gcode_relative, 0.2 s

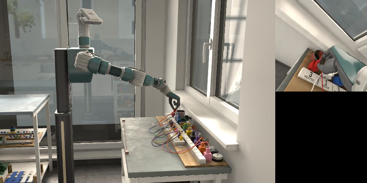R 699 119 886, 6 0 -100, 100 -1 6, 0, tips 16 39 123, 16 62 125, 6 44 72, -10 40 64, -21 39 58. Base. Camera 184 -1891 1434, 11 97 -20, 99 -12 1

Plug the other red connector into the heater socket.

G91 G1 X-1.5 Y-0.7 Z-4.0
M100 (middle) 0.1 0.2 -2.2
M100 (ring) 0.0 -0.1 -2.5
M100 (little) 1.0 1.1 -2.2
